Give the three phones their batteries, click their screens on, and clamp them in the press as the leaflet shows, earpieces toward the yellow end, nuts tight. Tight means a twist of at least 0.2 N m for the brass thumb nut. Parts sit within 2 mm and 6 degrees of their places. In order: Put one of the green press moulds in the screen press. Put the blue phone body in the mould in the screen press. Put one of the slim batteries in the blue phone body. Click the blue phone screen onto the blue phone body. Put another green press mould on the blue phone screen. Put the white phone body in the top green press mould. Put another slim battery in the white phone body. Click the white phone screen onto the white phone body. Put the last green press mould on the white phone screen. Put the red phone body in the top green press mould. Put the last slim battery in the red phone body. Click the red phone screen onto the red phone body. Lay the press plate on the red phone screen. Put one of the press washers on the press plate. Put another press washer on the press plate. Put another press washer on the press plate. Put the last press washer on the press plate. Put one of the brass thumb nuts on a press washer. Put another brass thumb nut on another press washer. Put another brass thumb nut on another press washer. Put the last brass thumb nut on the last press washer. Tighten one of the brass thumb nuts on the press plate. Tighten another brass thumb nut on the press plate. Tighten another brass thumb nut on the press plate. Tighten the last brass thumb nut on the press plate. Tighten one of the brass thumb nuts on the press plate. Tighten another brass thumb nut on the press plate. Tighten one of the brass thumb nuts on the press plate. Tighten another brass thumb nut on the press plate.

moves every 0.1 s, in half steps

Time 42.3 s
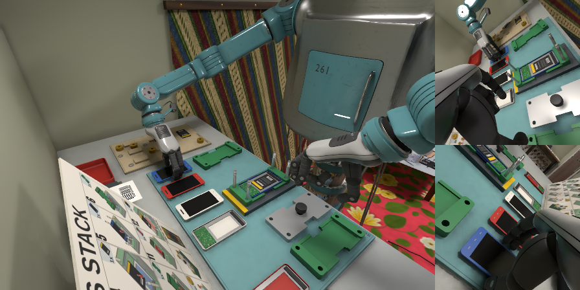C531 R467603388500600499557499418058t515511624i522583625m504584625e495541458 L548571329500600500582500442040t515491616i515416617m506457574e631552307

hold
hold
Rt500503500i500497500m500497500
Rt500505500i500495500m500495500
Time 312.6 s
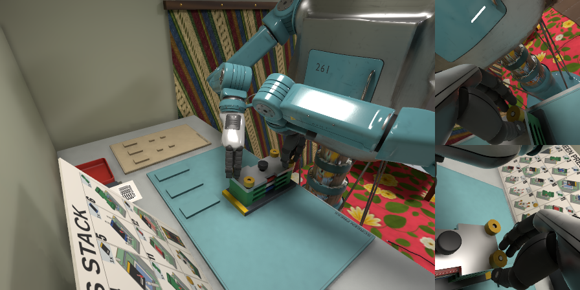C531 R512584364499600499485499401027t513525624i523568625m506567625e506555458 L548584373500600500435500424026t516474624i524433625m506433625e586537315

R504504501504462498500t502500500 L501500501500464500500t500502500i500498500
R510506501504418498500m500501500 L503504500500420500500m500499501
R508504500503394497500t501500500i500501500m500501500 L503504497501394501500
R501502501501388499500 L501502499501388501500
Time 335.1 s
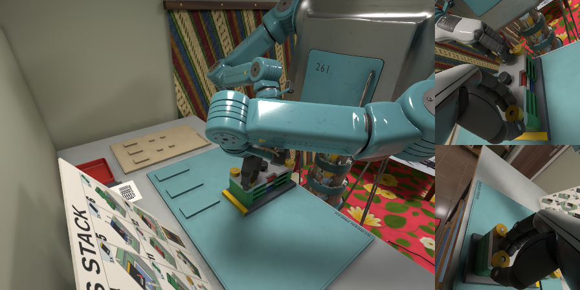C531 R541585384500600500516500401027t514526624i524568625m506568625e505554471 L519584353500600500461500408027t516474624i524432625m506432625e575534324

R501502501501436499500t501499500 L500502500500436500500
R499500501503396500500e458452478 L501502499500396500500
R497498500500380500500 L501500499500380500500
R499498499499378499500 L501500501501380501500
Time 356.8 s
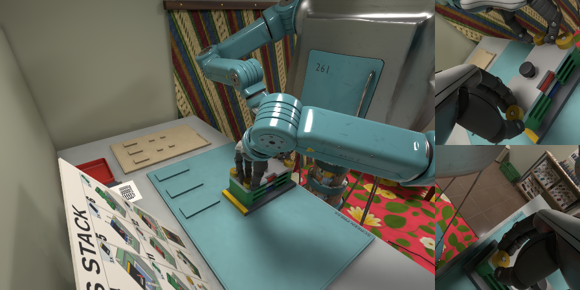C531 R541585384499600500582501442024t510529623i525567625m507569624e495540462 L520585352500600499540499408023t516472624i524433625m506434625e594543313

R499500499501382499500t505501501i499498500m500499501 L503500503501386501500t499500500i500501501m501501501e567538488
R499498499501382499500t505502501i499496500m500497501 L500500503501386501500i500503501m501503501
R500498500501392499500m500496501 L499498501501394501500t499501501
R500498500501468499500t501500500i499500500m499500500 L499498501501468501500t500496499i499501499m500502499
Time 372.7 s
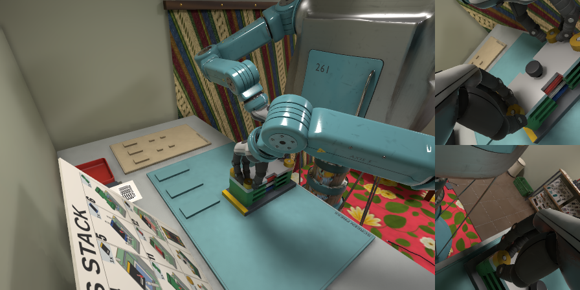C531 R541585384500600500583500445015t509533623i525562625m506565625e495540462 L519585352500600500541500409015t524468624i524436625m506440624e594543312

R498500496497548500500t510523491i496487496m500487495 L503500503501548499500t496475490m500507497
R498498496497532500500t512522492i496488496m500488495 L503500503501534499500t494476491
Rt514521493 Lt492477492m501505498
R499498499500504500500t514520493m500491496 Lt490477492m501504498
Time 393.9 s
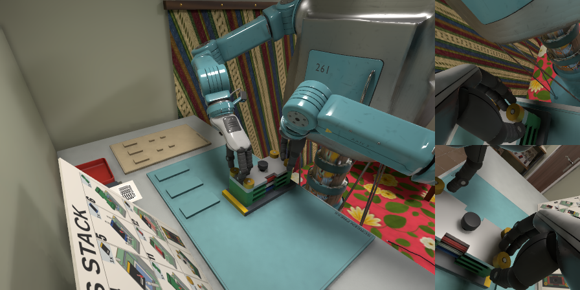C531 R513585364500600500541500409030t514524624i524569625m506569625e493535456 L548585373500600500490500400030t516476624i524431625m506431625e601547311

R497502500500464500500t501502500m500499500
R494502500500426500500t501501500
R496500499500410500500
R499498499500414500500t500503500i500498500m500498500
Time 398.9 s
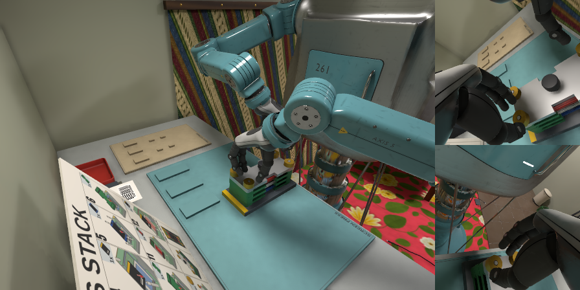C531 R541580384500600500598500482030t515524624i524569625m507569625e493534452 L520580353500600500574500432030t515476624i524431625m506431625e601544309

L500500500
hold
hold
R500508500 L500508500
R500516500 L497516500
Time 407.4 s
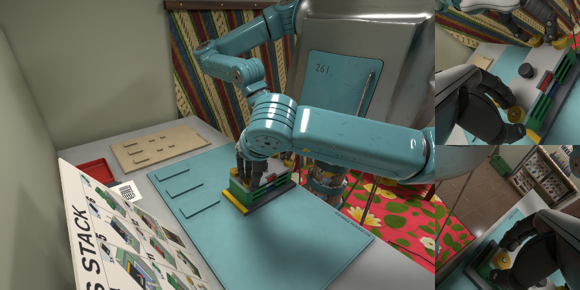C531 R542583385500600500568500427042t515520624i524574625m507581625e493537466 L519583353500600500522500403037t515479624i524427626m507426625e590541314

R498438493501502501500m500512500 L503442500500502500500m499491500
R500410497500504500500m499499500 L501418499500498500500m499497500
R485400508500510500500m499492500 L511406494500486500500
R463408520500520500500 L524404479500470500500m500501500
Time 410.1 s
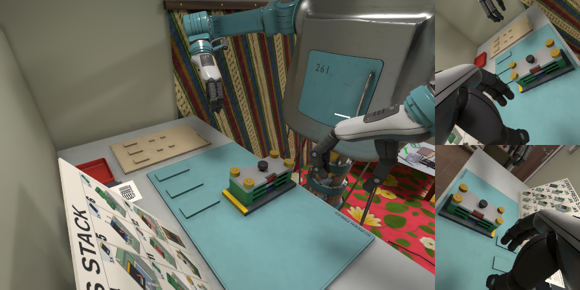C531 R497559405500600500526500403050t515514624i524580625m507579626e495516499 L555559324500600500582500442050t515486624i524420626m506421625e641526294

done
